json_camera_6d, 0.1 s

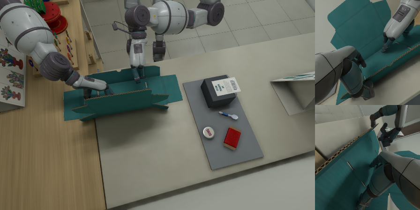R -252 3 858, 11 82 56, 97 -22 14, 86, tips 22 -14 152, 22 130 152, 9 55 93. L -93 -140 890, -2 56 83, -13 -82 56, 32, tips 24 -22 137, 24 -95 139, 8 -54 93. Base. Camera 1633, 4 -40 -92
{"right": {"position": [-0.252, 0.003, 0.858], "rotation": [-0.236, -0.524, 0.819, 0.966, -0.218, 0.138], "gripper": 0.086, "thumb": [0.022, -0.014, 0.152], "index": [0.022, 0.130, 0.152], "middle": [0.009, 0.055, 0.093]}, "left": {"position": [-0.093, -0.140, 0.890], "rotation": [-0.991, 0.099, -0.089, -0.132, -0.821, 0.556], "gripper": 0.032, "thumb": [0.024, -0.022, 0.137], "index": [0.024, -0.095, 0.139], "middle": [0.008, -0.054, 0.093]}, "base": [0.000, 0.000, 0.000]}

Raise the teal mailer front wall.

{"right": {"position": [-0.252, 0.006, 0.871], "rotation": [-0.247, -0.533, 0.809, 0.962, -0.235, 0.139], "gripper": 0.071, "thumb": [0.032, -0.007, 0.154], "index": [0.029, 0.127, 0.154], "middle": [0.009, 0.055, 0.094]}, "left": {"position": [-0.104, -0.152, 0.911], "rotation": [-0.993, 0.085, -0.076, -0.115, -0.742, 0.661], "gripper": 0.030, "thumb": [0.023, -0.024, 0.137], "index": [0.024, -0.095, 0.139], "middle": [0.008, -0.054, 0.093]}, "base": [0.000, 0.000, 0.000]}
